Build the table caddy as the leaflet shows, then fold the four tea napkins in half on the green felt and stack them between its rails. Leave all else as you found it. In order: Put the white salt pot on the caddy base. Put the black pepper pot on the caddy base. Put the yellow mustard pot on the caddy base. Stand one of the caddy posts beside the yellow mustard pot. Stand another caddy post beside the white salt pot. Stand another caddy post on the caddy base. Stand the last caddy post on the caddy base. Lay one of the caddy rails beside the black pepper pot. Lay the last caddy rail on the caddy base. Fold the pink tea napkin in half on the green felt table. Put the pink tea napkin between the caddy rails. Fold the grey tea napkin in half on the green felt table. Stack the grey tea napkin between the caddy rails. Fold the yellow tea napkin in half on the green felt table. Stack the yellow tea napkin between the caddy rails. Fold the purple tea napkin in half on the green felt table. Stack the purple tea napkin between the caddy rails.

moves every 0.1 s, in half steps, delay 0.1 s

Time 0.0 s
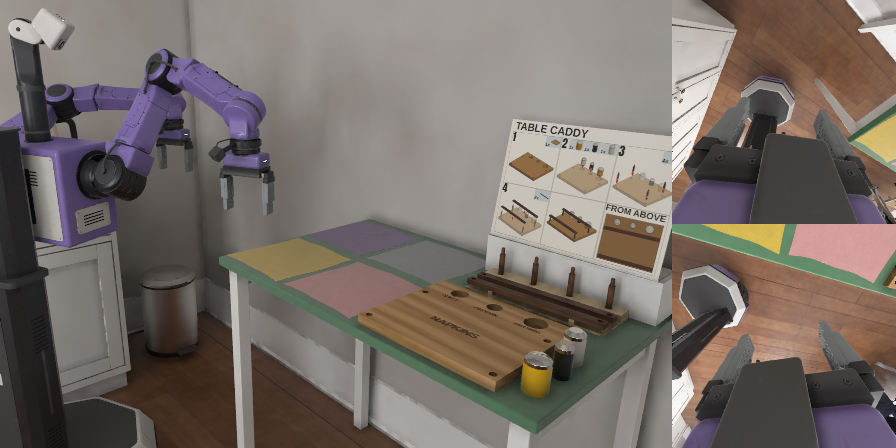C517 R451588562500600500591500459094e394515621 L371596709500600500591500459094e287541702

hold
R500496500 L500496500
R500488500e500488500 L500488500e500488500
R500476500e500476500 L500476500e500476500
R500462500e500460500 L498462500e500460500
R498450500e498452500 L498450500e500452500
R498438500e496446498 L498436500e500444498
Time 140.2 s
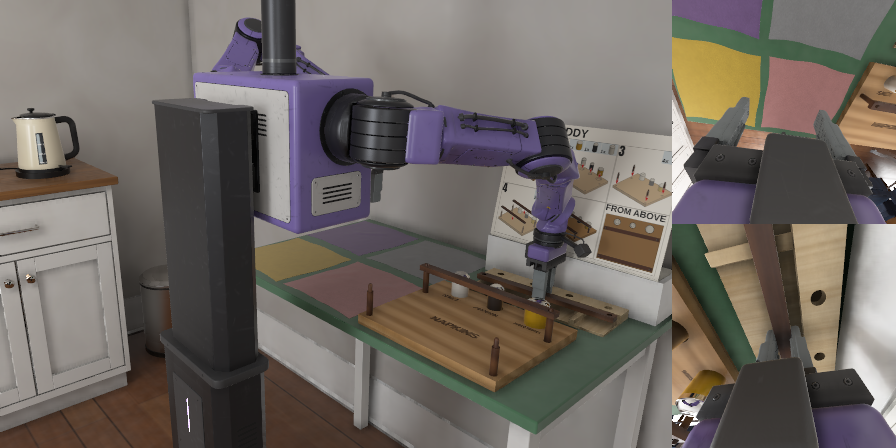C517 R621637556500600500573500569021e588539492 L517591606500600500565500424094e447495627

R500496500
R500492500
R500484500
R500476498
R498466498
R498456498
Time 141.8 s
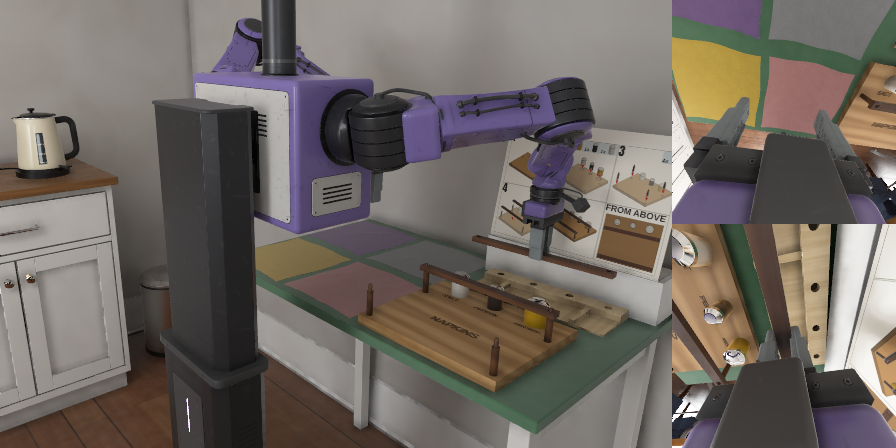C517 R615611554500600500571500570021e590523482 L517591606500600500566500424094e447496627

R426490494500486500500e501486480
R420496494500484502500
R416498494500484502500
R416498494500484502500
R418498494498484500500
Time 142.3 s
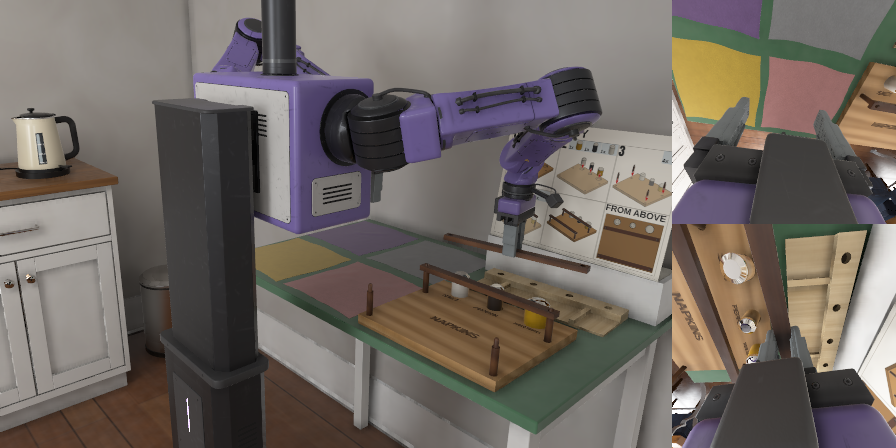C517 R598609552500600500563500578021e590519477 L517591606500600500566500424094e447495627

R416500494498484500500
R416498494500486500500e498490502
R418500494500486500500e498494504
R426498496500486502500
R438498495500488502500
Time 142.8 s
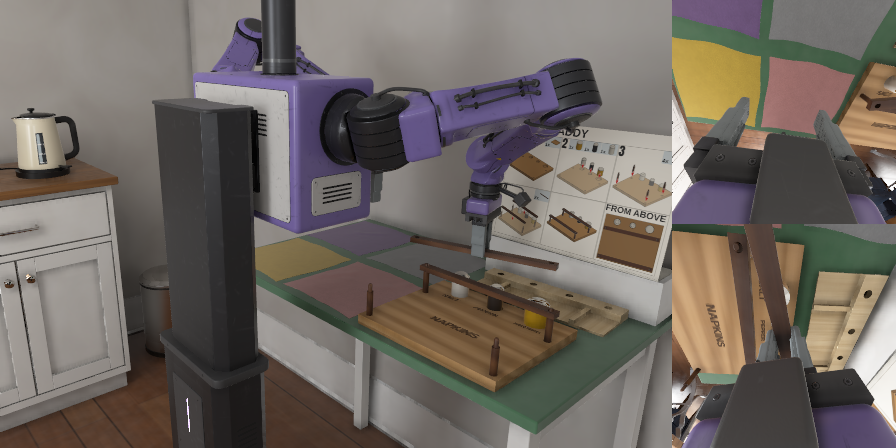C517 R580609551500600500554500584021e590515477 L517591606500600500565500424094e447495627

R452498497500492502500
R464500498500494500500
R478500499
hold
hold
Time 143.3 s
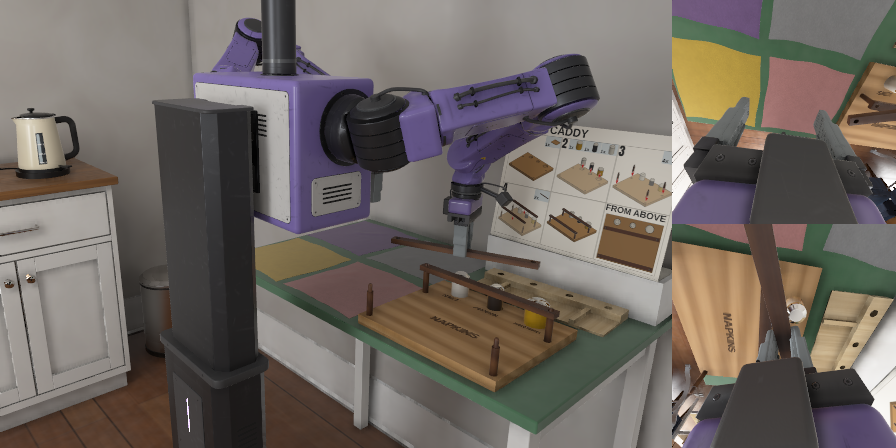C517 R571609550500600500549500587021e589514479 L517591606500600500565500424094e447495627

hold
B500500499
B500500491
B500500475
R502500498 L502500498 B500500457
B500500443
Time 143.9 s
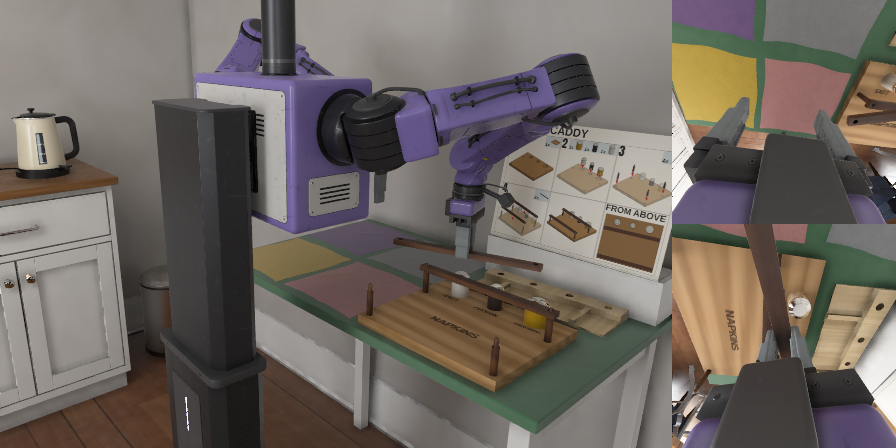C517 R573609546500600500553500585021e588514475 L521591604500600500562500422094e450495627

R504500494 B500500434
B500500431
B500500434
B500500443
B500500455
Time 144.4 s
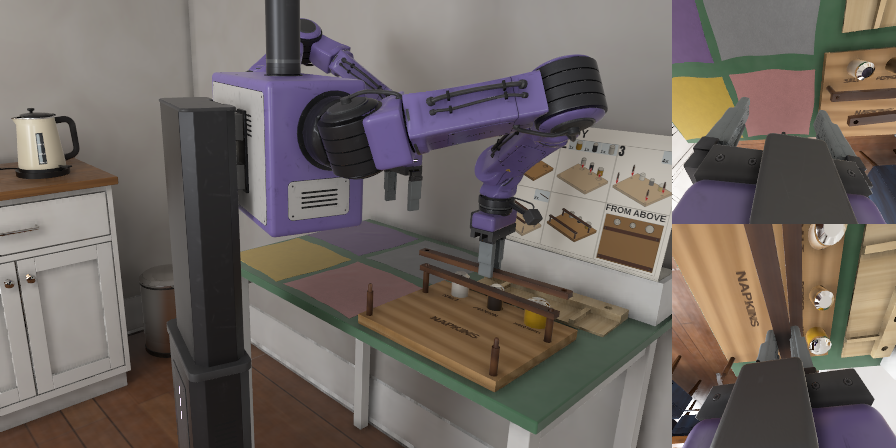C517 R580609519500600500571500571021e578514448 L543591587500600500542500409094e478495627

B500500472
B498500489
R498500504 L498500504 B489500499
B474500502
B459500501
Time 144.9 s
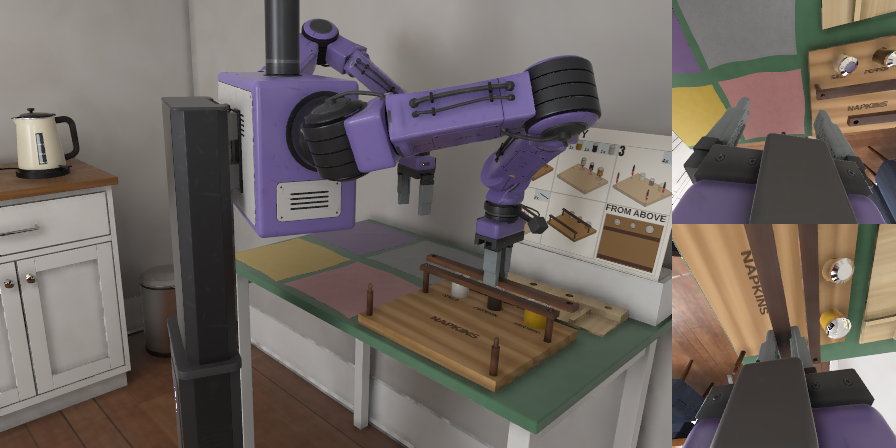C517 R579610511499600500576501565021e571514437 L547592581500600500536500407094e488495625

B448500501
B443500500
B444500500
B452500500
R506502504 B464500500
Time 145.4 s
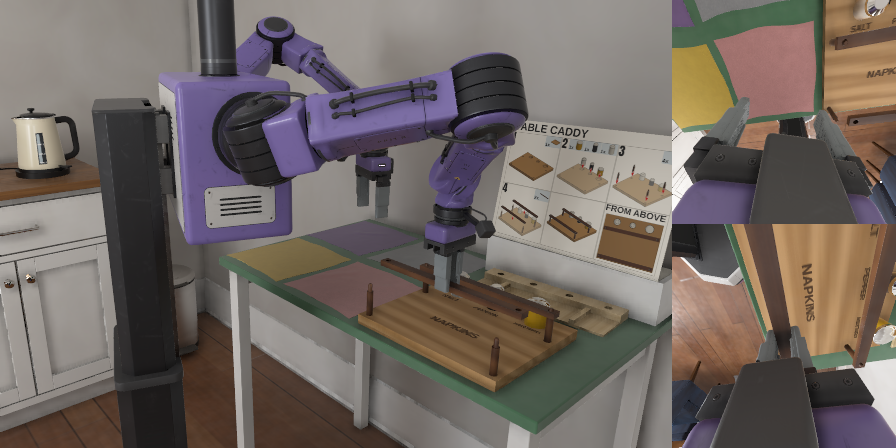C517 R552609501500600500576500565021e547514429 L520591571501600500536500407094e464495616

B480500500
hold
hold
hold
hold
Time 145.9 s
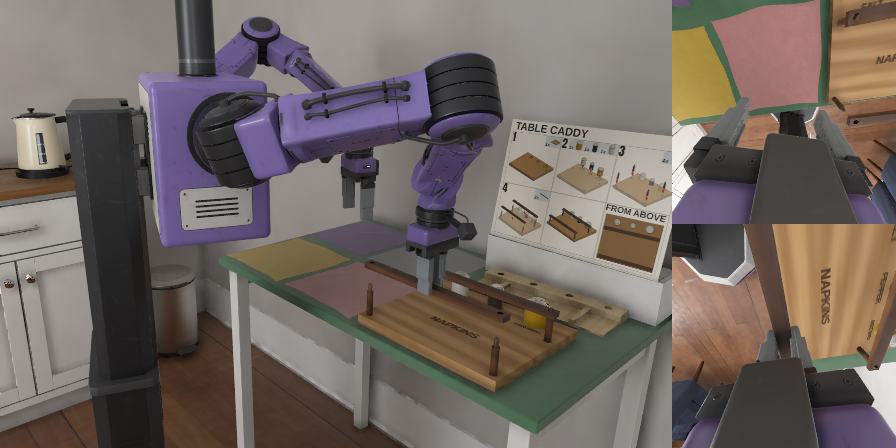C517 R546609499500600500576500565021e538514425 L514591569500600500536500407094e454495613

hold
hold
hold
hold
hold
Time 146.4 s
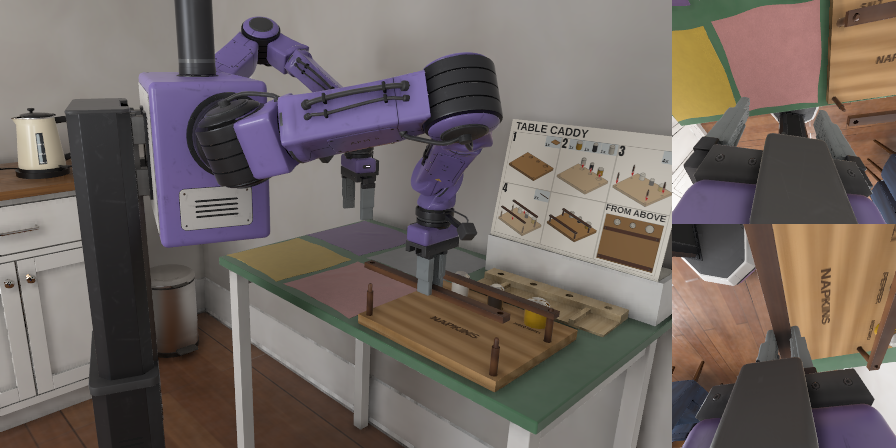C517 R546609498500600500576500565021e538514425 L514591569500600500536500407094e455495613

hold
hold
R498502500
R498508500
R498514502
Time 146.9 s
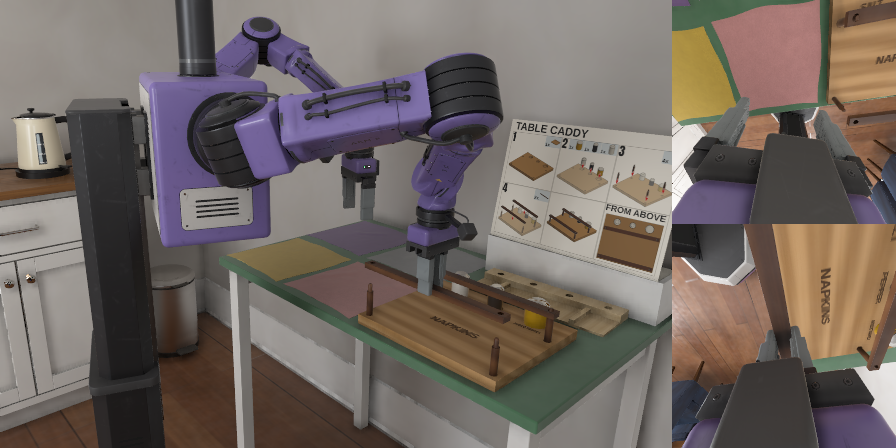C517 R546609499500600500576500565021e538514425 L514591569500600500536500407094e455495613

R498518502
R496522502500498500500
R496524500
R496522500
R498520500
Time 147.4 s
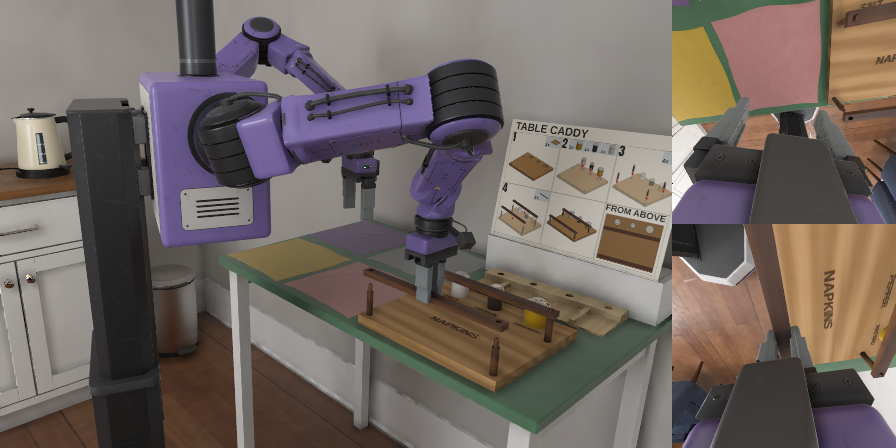C517 R545614499500600500575500566021e539516427 L514591569500600500536500407094e455495613

R498514500
R500510500
hold
hold
hold
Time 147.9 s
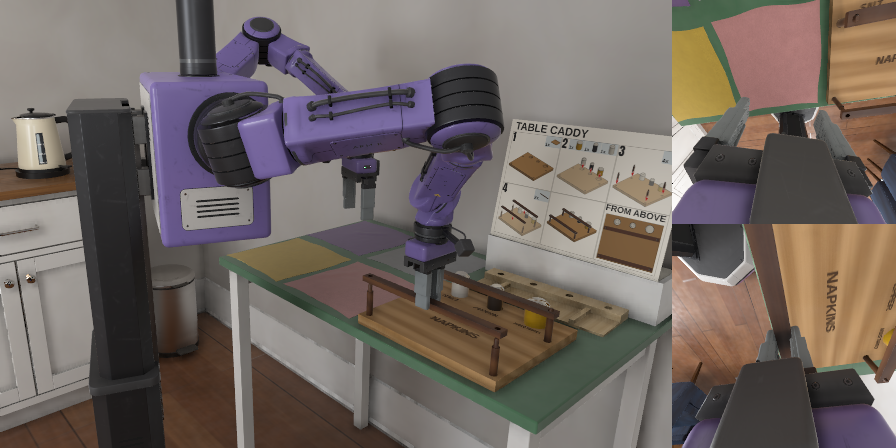C517 R545617499500600500575500566021e539517428 L514591569500600500536500407094e455495613

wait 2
R500500500
R500504502
R500506502
R500508502
R500508500
R500508500
R500506500
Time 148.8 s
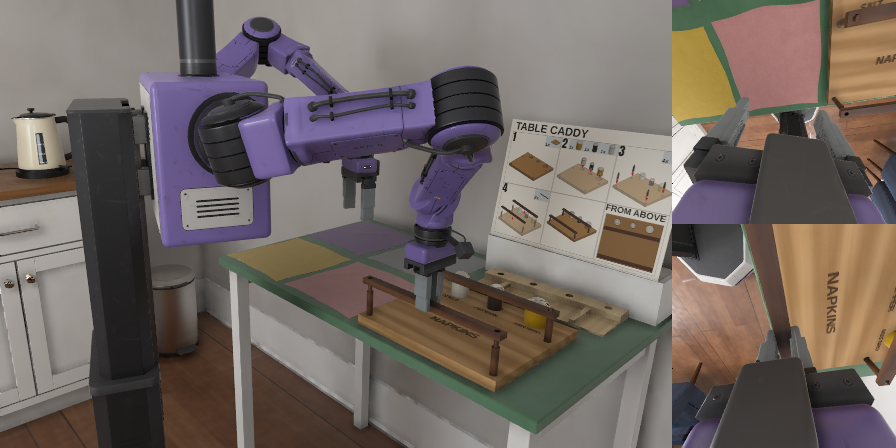C517 R545618499500600500575500566021e539518429 L514591569500600500536500407094e455495613

R500506500
R500508500
R498508500
R498508500
R500508500
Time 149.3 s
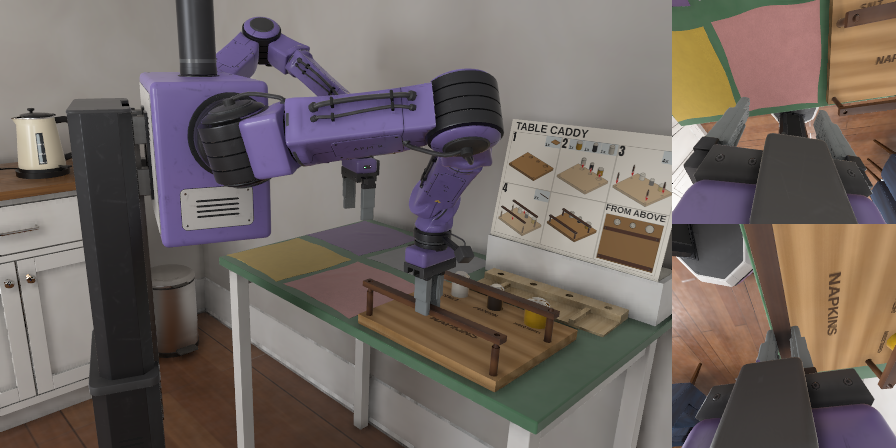C517 R545620499500600500575500566021e540519429 L514591569500600500536500407094e455495613

R500510500
R500510500e502512498
R500510500
R500510500
R500510500
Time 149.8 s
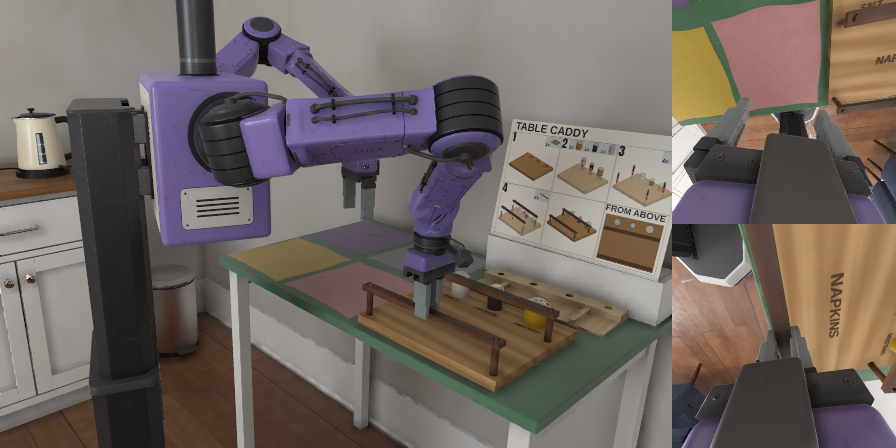C517 R545622499500600500575500566021e540520429 L514591569500600500536500407094e455495613

R500510500
R500500500
hold
hold
hold
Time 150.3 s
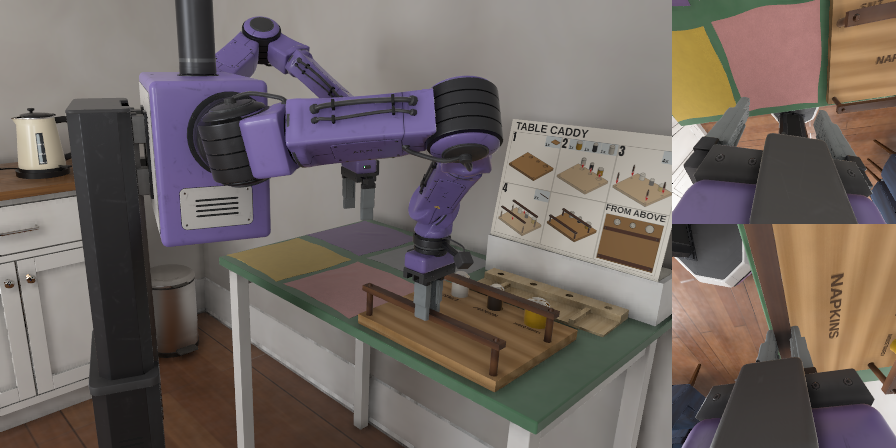C517 R545622499500600500575500566021e540521430 L514591569500600500536500407094e455495613

hold
hold
R500500498
R500502498
R500504498
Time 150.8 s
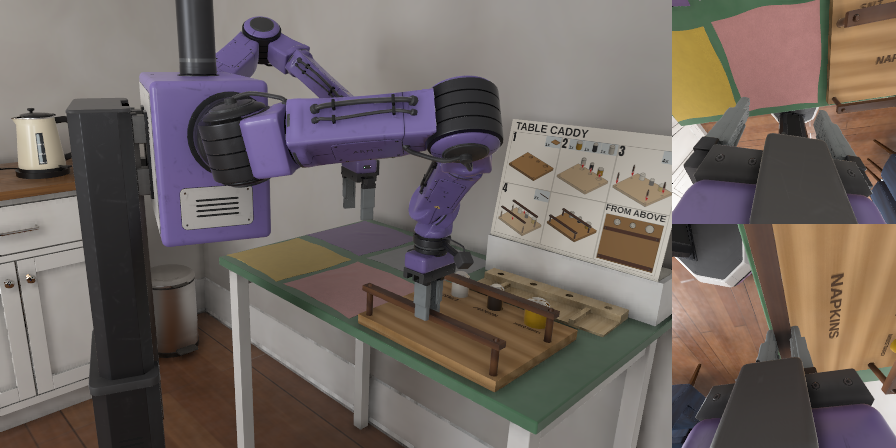C517 R545622499500600500575500566021e540521430 L514591569500600500536500407094e455495613

hold
hold
R500506500
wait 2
R500500500500500500519
hold
R500498500
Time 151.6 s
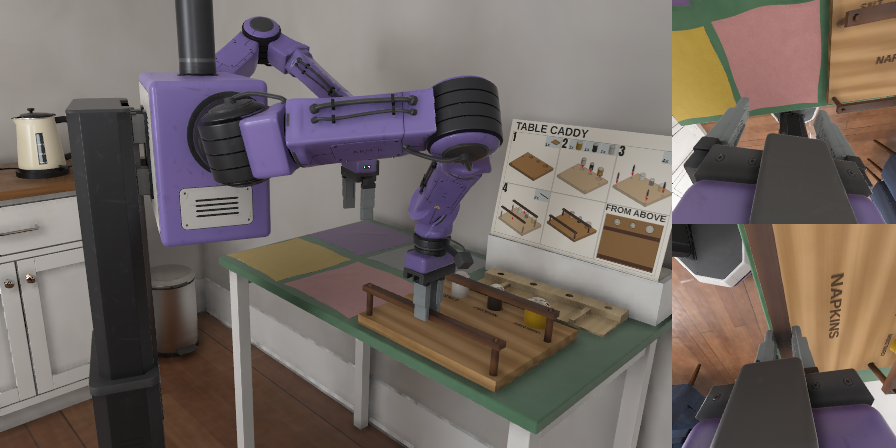C517 R545623499500600500575500566039e540521430 L514591569500600500536500407094e455495613

hold
hold
hold
hold
R500494500
R500484500500500500504
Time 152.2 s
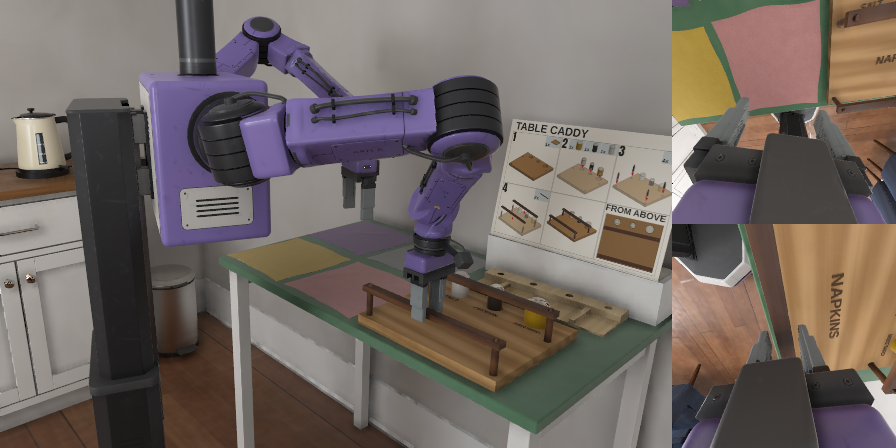C517 R545622499500600500575500566040e540521429 L514591569500600500536500407094e455495613

R500472500
R500460500500500500503
R498450500
R500442500
R500444500e491474482
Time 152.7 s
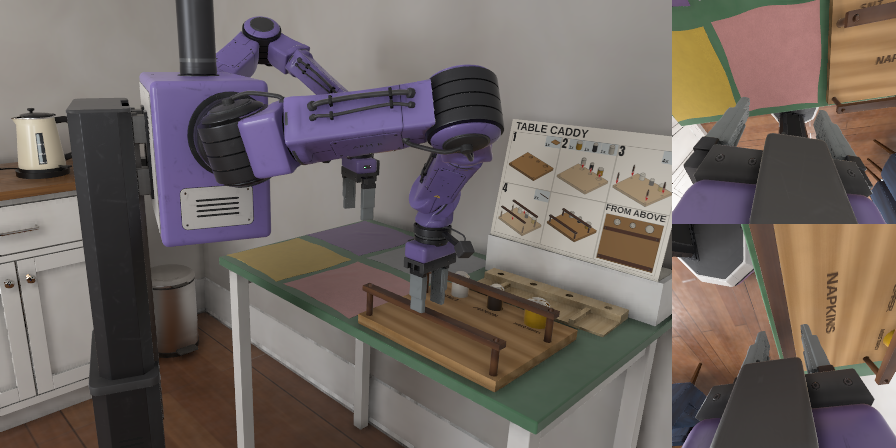C517 R545616499500600500575500566047e539517428 L514591569500600500536500407094e455495613

R500450500500500500503e491478484
R500460500e493486488
R500472500
R500484500
R498492500
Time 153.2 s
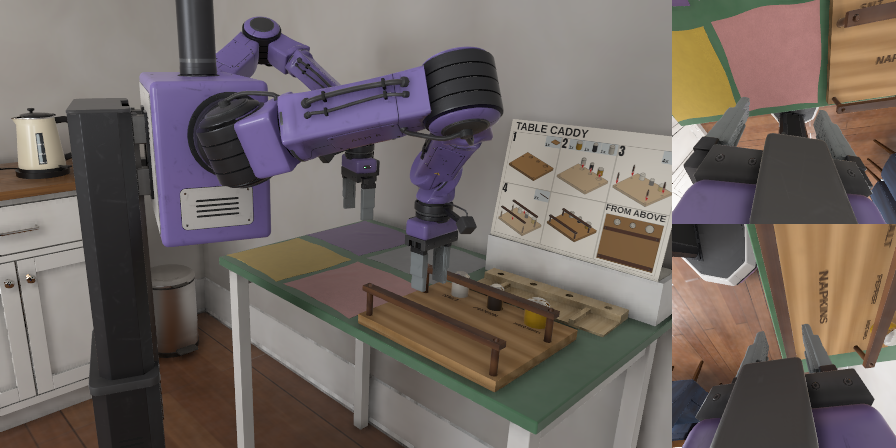C517 R545606499500600500575500566050e537512425 L514591569500600500536500407094e455495613

hold
hold
hold
hold
B500500505
B500500515
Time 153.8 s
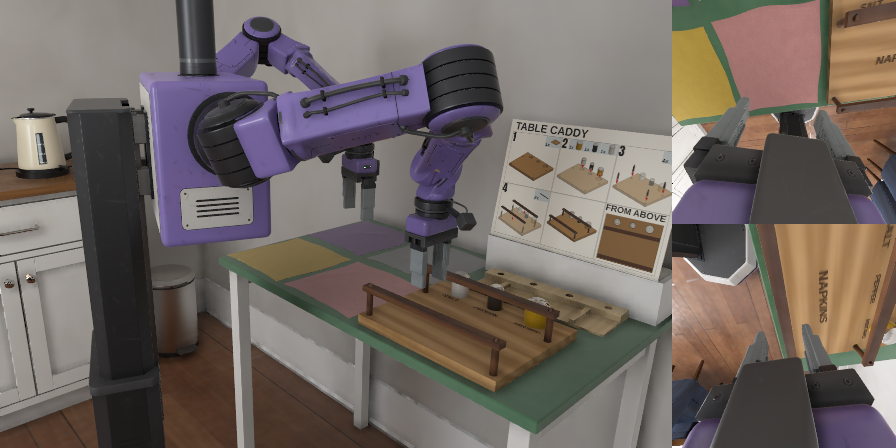C517 R545605499500600500575500566050e537511425 L514591569500600500536500407094e455495613

B500500527
L498500502 B500500538
R498500504 B500500548
L498500504 B500500557
L498500502 B500500565
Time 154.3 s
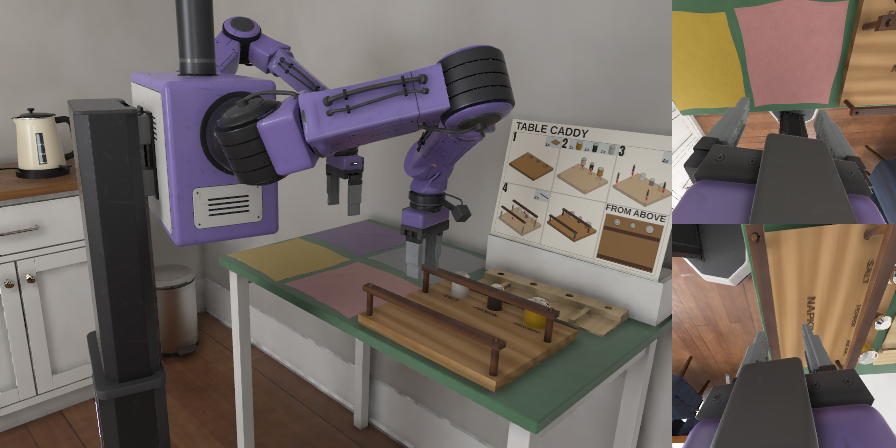C517 R543605513500600500566500575050e544511436 L504591579500600500547500412094e442495615

R500500502 B500500571
B500500576
L498500500 B500500580
B500500583
B500500583
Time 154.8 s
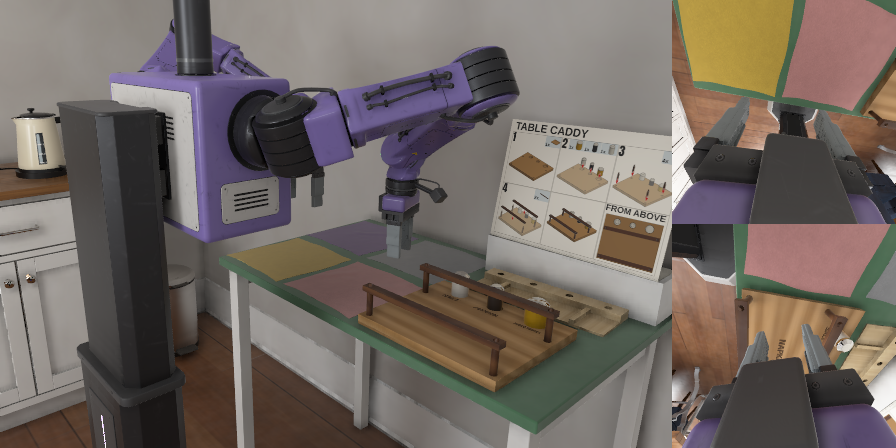C517 R534605543500600500544500590050e554511467 L478591595500600500569500428094e410495613

B500500582
B500500580
B500500576
B500500570
B500500562
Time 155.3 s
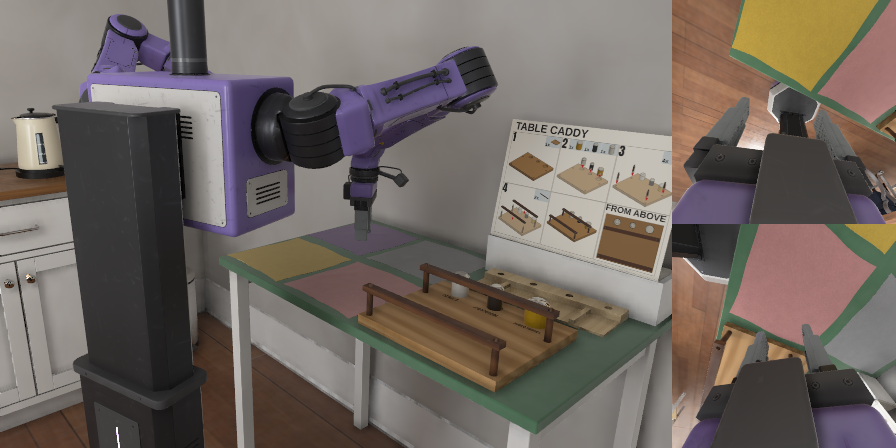C517 R515605570500600500517500599050e556511504 L446591605500600500587500450094e376495602

B500500554
B500500545
R502500498 B500500536
B500500525
L502498500 B500500513
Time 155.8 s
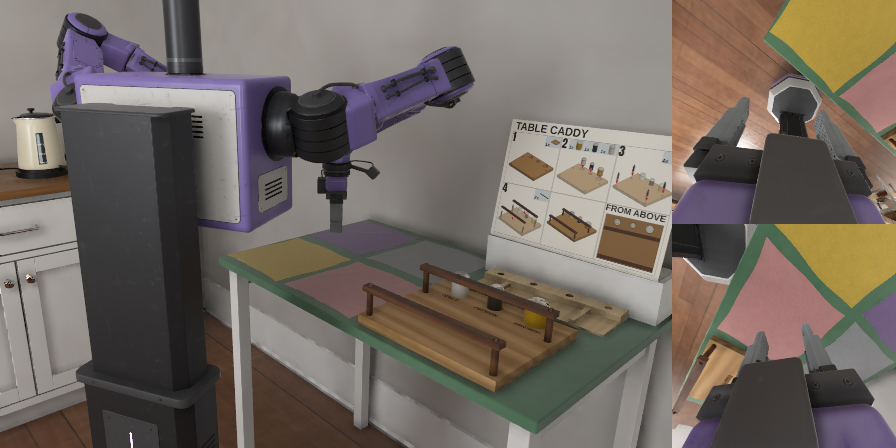C517 R500605583500600500500500600050e552511527 L427591605500600500594500466094e356495590

R504500498 L504498500 B504500504
B515500500
B530500499
B544500499
B554500499
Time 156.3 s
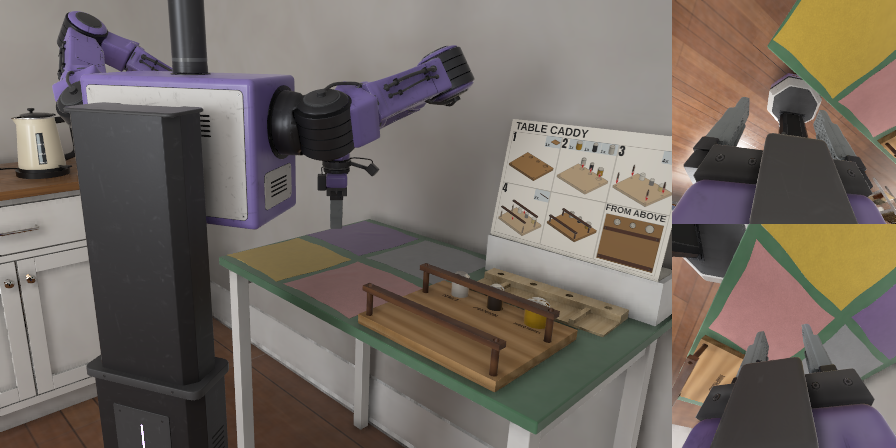C517 R502604590500600501498499600050e553511535 L428590612500600501594500467094e356495594

B559500500
B558500500
B551500500
B539500500
B523500500
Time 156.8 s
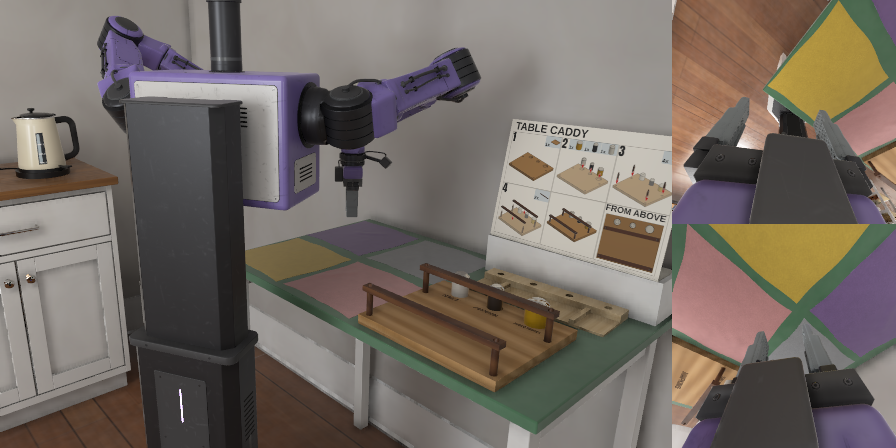C517 R512605619500600500498500600050e563511562 L438592640500600500594500467094e366495621

B509500497
B501500488
B499500474
B499500458
R506502502 L506502502 B500500445
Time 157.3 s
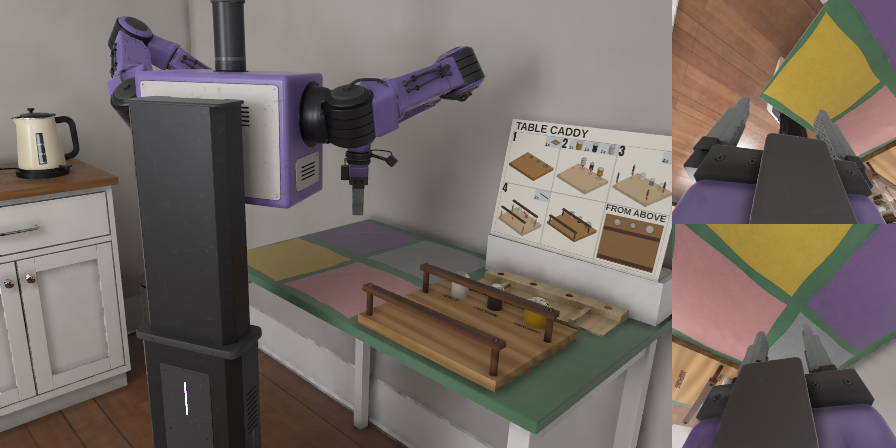C517 R517605618500600500503500600050e566511564 L444591643500600500593500462094e371495629

R506502502 B500500435
L504500500 B500500428
B500500425
L500498496 B500500426
B500500431
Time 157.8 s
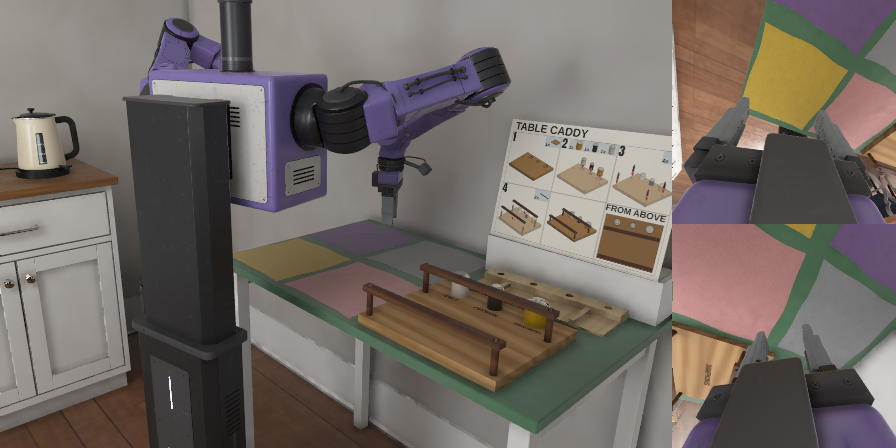C517 R537605597500600500527500596050e571511534 L473591640500600500581500441094e396495643

B500500439
B500500450
B500500463
L496500500 B500500479
L496500502
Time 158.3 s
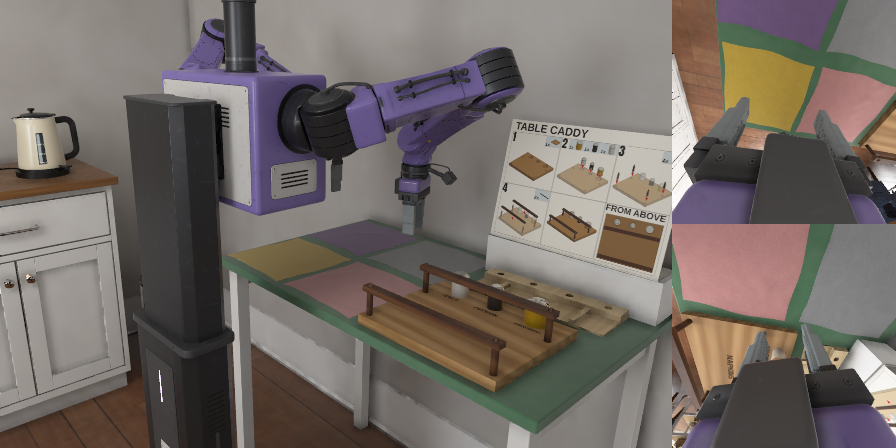C517 R548605579500600500545500589050e569511508 L493591632500600500568500427094e421495650

R496500504 L496500504
hold
hold
hold
hold
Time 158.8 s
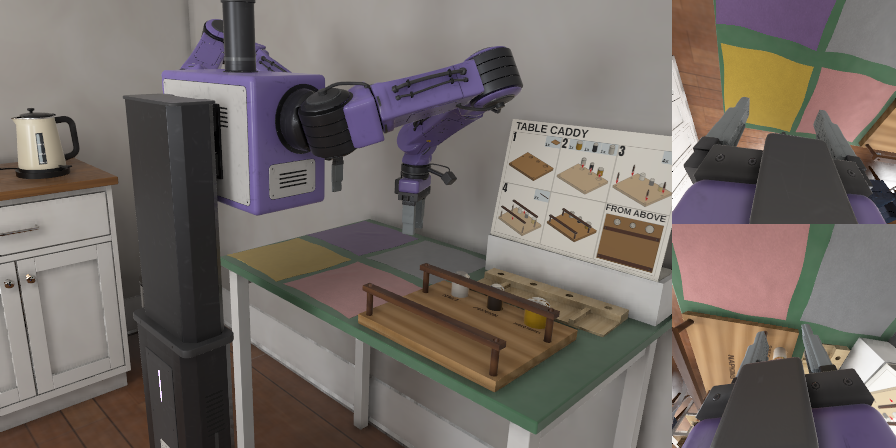C517 R548605579500600500545500589050e568511507 L493591633500600500568500427094e422495651

R498502496 L500502494500504500500
R494504494500502500500 L497506490500510500496
R489506491500504500500 L497512484500516500500
R485510487500506500500 L497516478500522500497
R481512481500508500500 L496522470500528500500
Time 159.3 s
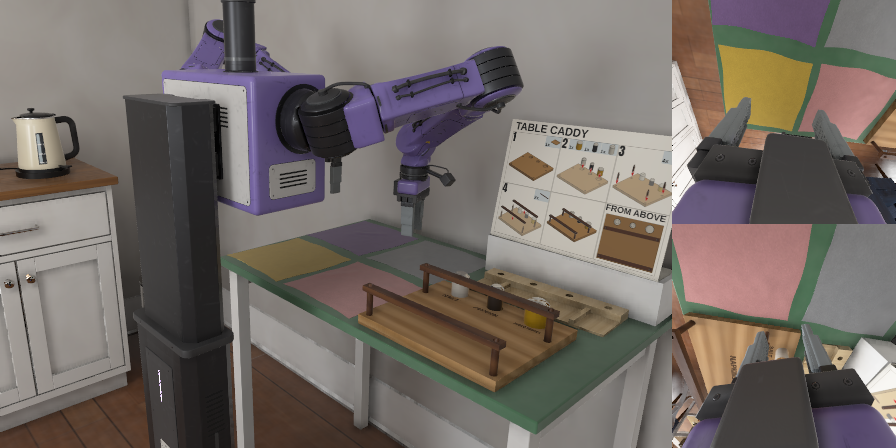C517 R547606578500600500546500589050e568511507 L492593631500600500563500423087e422496651

R479516477500508500500 L494526464500534500496
R479516475500508500500 L494528462500538500500e516518507
R477516475500508500500 L494528462500538500497
R477516475500510500500 L494528462500538500500
R475516475500510500500 L494528462500538500496
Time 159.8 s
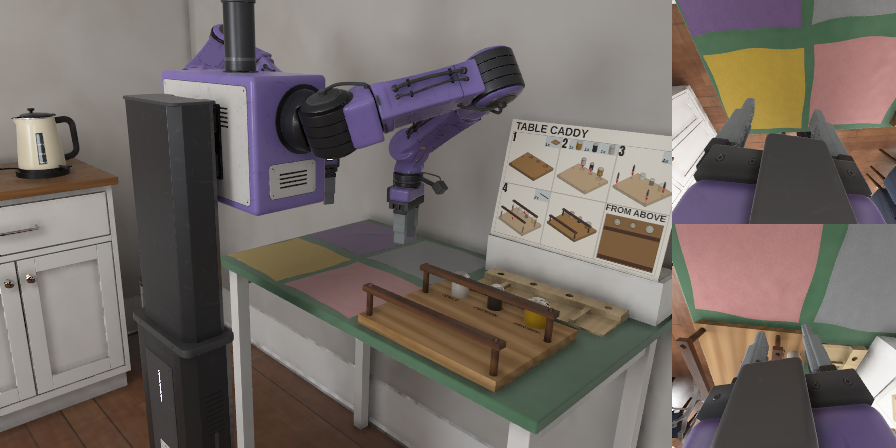C517 R542609573500600500552500586050e568511506 L491598623500600500541500409080e426498652

R475518475500510500500e502504496 L494528460500538500500
R477518473500508500500e504508492 L494526460500538500497
R477516475500508500500 L494526460500538500500
R477516475500508500500 L494528460498538500496
R475516475500510500500 L494528460498540500500e526522503
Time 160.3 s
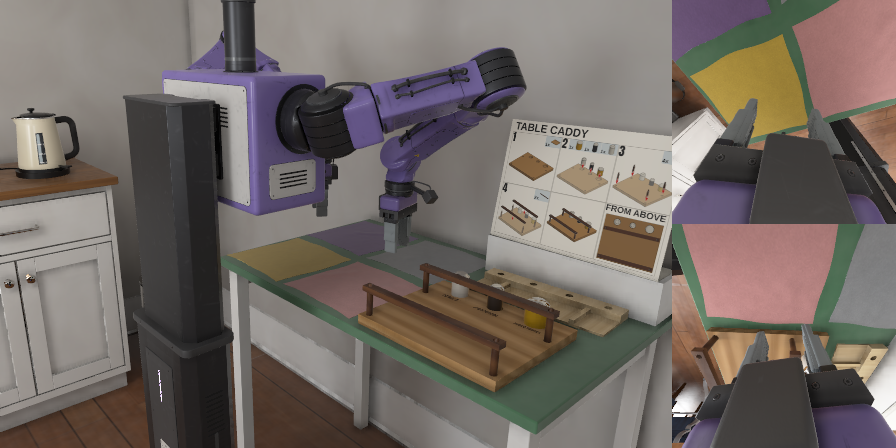C517 R537613568500600501557499582050e569512505 L490604615500600500513500401069e432501652

R475518475498510500497 L494528462500540500497e526524503
R475516475500510500500 L494528462500538498500
R477516475500508500500 L494528462500538498496
R477516475500508502500 L494528460500538500500
R477516475500508502500 L494528460500538500497
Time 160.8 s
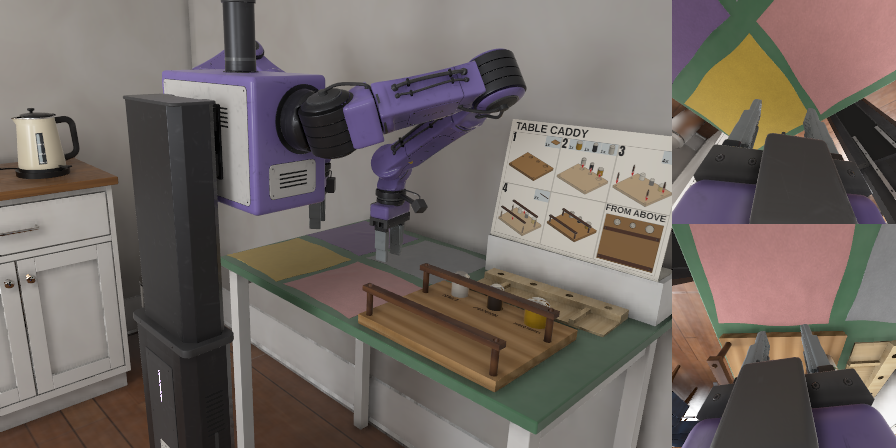C517 R531616562500600500563499578047e569513505 L489611606500600500484500401062e438506652

R477516475500510500500 L494528460500538500500
R475518475500510500500e502512500 L494528462500538500496e532526496
R475518475500510500500e504514500 L494528462500538500500
R475516475500508500500e504514500 L494528462500538500497
R477516475500508500500 L494528460500538500500
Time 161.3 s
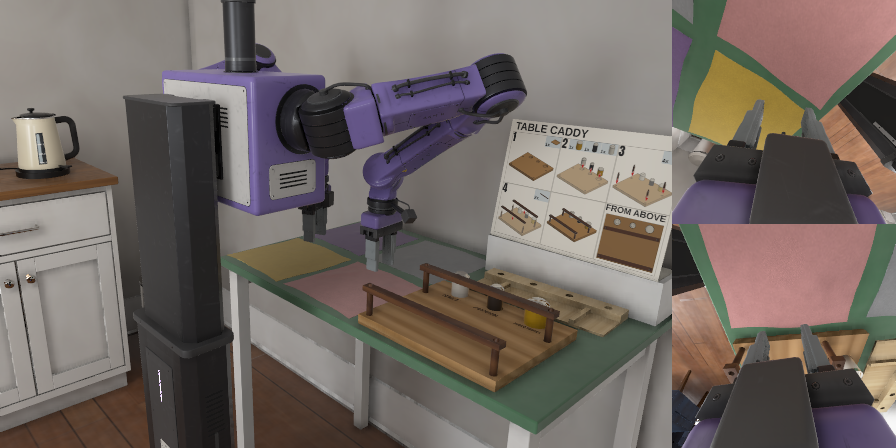C517 R526620557500600500568500573047e569515505 L488617598500600500456500410052e446510650

R477516475500508500500 L494528460500538500497
R477518475500510500500 L494528462498538500500
R477520475500510500500 L492528464498538500500
R475524475 L490530466500532500500
R475528475498506500500 L486534469500526500497e527532489
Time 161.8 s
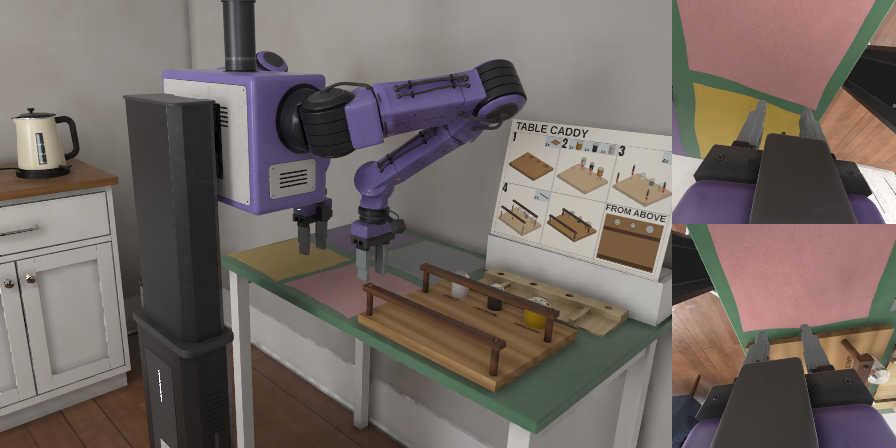C517 R521624551500600501573500568047e570517506 L486623590500600500432500427049e454515647

R475532477 L482538471500516498500
R475536477 L481540473
R477538481e503540512 L479540477
R479538481 L481538481
R483538485 L483538485
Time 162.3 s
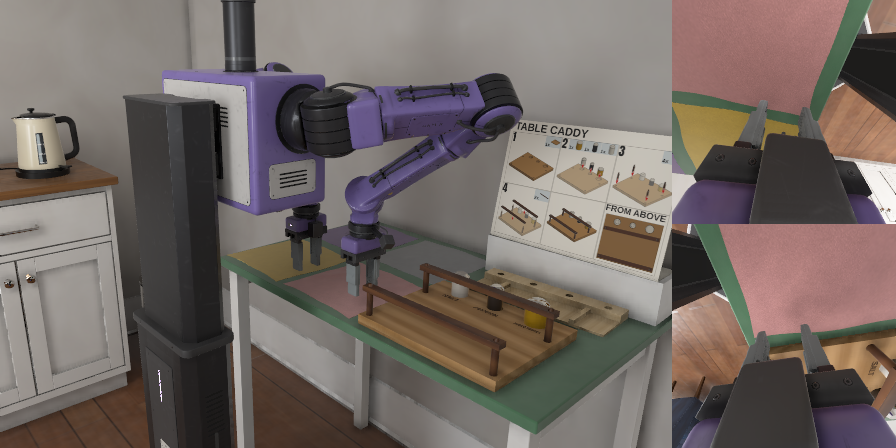C517 R516632547500600500575500567047e570523510 L483632584500600500425500433046e460523645

R487536487 L487534487
R492530492 L490530493
R494524494 L494524496
R498516498 L498518498
R500512498 L500512498
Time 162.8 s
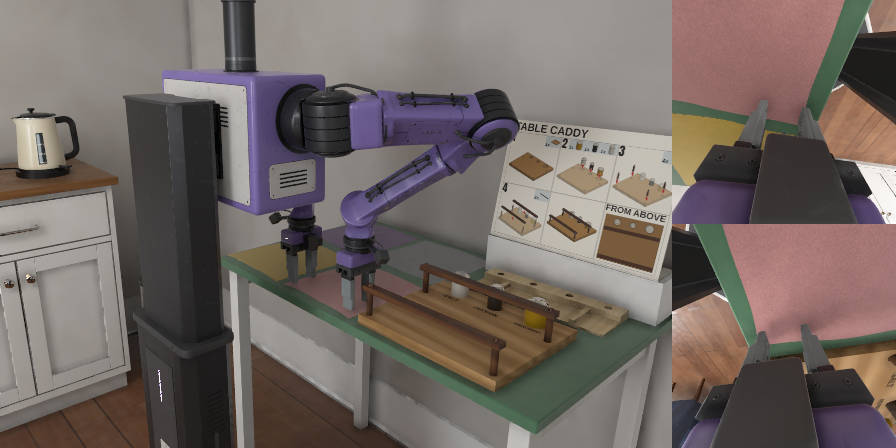C517 R514638544500600500575500567047e570530512 L480638582500600500426500433046e463529643

R500506500 L500506500
hold
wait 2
R500500500
R500502500 L500502500
R500504500 L500504500
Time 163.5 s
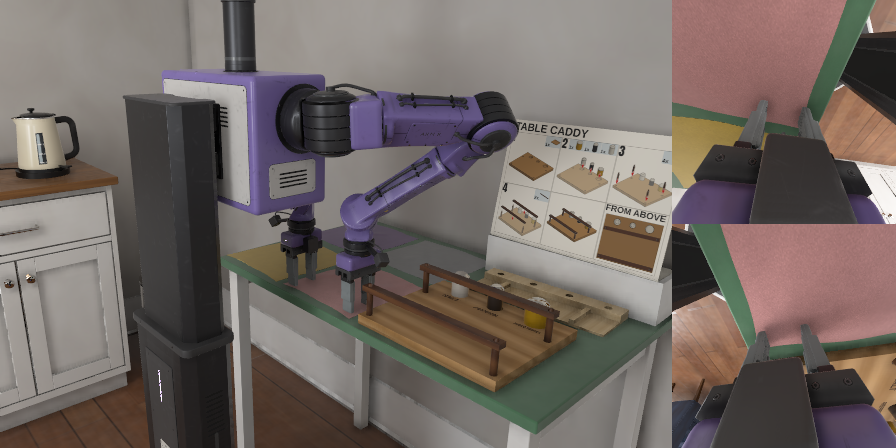C517 R514640544500600500575500567047e570531512 L480640582500600500426500433046e463530643

R500506500 L500506500
R500506500 L500506500
R500506500 L500506500
R500506500 L498506500
R500506500 L498506500
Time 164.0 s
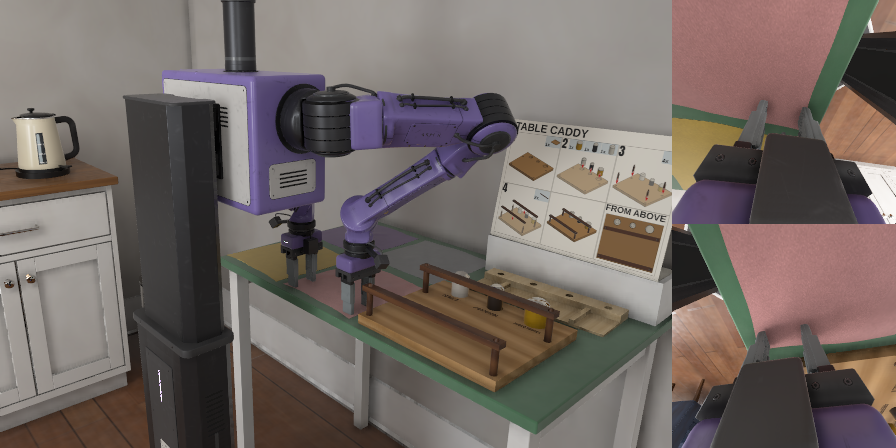C517 R514641544500600500575500567047e570532513 L480641582500600500426500433046e463531643

R500506500500500500495 L498506500500500502495
hold
R502504500500500500497 L500506500500500500495
hold
L500504500
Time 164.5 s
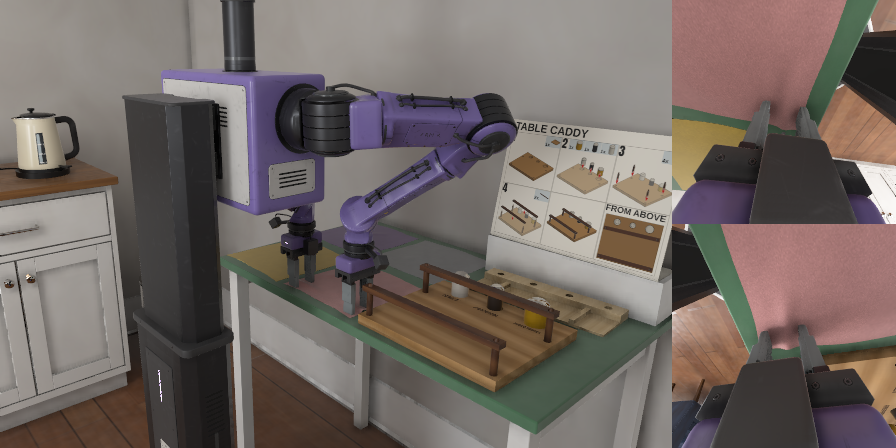C517 R513641544500600500574500567040e570532513 L480641581500600500425500433039e463531642

hold
R502504500500500500495 L500504502500500500495
hold
L502504502
hold
